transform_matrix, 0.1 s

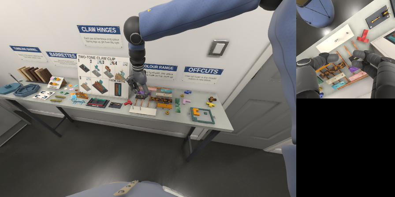R 608 139 116, 1 2 -100, 61 79 2, 35, tips 0 -29 158, 15 28 160, -15 28 160. Base. Camera 138 10 541, 71 11 -69, 15 -99 0
matrix: -0.790 0.613 0.014 0.608 0.613 0.790 0.017 0.139 0.000 0.022 -1.000 0.116; gripper: 0.035; thumb: 0.000 -0.029 0.158; index: 0.015 0.028 0.160; middle: -0.015 0.028 0.160
base: 0.000 0.000 0.000

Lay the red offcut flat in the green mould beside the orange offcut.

matrix: -0.739 0.673 0.023 0.608 0.673 0.739 0.018 0.186 -0.005 0.028 -1.000 0.098; thumb: 0.000 -0.030 0.159
